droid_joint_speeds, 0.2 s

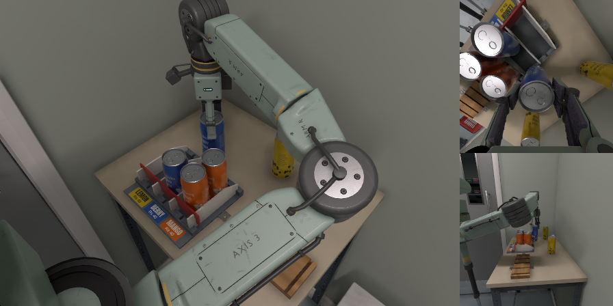R joints 18 107 -72 99 -70 104 -54, 616 271 165, 0 0 -100, 63 77 0, 57. Torso joints 577. Base. Camera 290 -186 645, 44 53 -72, 76 -65 -1

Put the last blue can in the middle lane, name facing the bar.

[0.05, 0.00, 0.04, 0.16, 0.05, -0.02, 0.12, 0.61, 0.000, 0.000, 0.000, 0.00]
